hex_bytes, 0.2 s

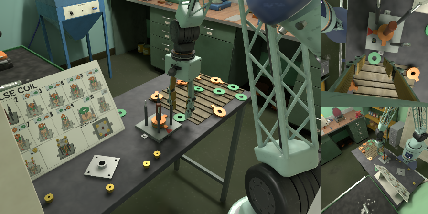R 86 644 952, 0 100 0, -72 0 69, 74. Base. Camera 693, 0 55 83, 100 0 0

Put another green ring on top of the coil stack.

8087F883F80080080094E800800800
